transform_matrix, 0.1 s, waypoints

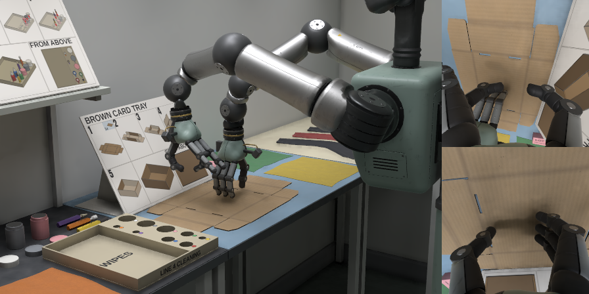R 556 -46 32, 1 -1 -100, 4 100 -1, 70, tips 0 -44 145, 23 43 147, 0 43 147, -23 43 147. L 623 86 103, -15 1 -99, 99 -4 -15, 36, tips 0 28 129, 23 -101 130, 0 -26 130, -23 -101 130. Base. Camera -426 1613 646, 51 -82 -25, -85 -52 -1
right matrix: -0.999 0.044 0.005 0.556 0.044 0.999 -0.007 -0.046 -0.006 -0.007 -1.000 0.032; gripper: 0.070; thumb: 0.000 -0.044 0.145; index: 0.023 0.043 0.147; middle: 0.000 0.043 0.147; ring: -0.023 0.043 0.147
left matrix: 0.037 0.988 -0.148 0.623 0.999 -0.036 0.010 0.086 0.005 -0.148 -0.989 0.103; gripper: 0.036; thumb: 0.000 0.028 0.129; index: 0.023 -0.101 0.130; middle: 0.000 -0.026 0.130; ring: -0.023 -0.101 0.130
base: 0.000 0.000 0.000

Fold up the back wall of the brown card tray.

right matrix: -0.999 0.044 0.005 0.556 0.044 0.999 -0.008 -0.046 -0.006 -0.008 -1.000 0.024; gripper: 0.071
left matrix: 0.036 0.989 -0.141 0.622 0.999 -0.035 0.009 0.086 0.004 -0.141 -0.990 0.103; index: 0.023 -0.103 0.129; middle: 0.000 -0.025 0.131; ring: -0.023 -0.103 0.129
